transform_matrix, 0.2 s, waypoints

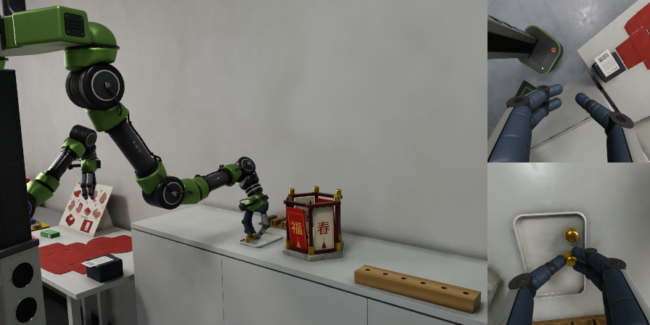R 583 -451 25, 1 8 -100, 23 97 8, 8, tips 0 -13 145, 12 13 147, -12 13 146. L 437 178 160, -9 -2 -100, 87 49 -9, 19, tips 0 19 145, 12 -18 147, -12 -18 146. Base. Camera -868 -1120 509, 89 43 -14, 43 -90 -3
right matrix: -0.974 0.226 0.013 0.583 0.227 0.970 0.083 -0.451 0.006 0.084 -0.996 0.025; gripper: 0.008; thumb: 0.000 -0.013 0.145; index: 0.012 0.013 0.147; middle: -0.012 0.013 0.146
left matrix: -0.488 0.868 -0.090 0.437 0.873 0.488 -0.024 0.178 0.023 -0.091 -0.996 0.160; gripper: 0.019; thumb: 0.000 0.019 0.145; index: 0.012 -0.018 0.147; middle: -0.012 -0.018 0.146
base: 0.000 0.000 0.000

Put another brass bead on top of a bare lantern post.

right matrix: -0.974 0.226 0.017 0.583 0.227 0.971 0.071 -0.451 0.000 0.073 -0.997 0.048; gripper: 0.000; thumb: 0.000 -0.001 0.140; index: 0.012 0.003 0.143; middle: -0.012 0.004 0.143
left matrix: -0.488 0.868 -0.088 0.436 0.873 0.488 -0.021 0.178 0.025 -0.087 -0.996 0.160; index: 0.012 -0.018 0.146
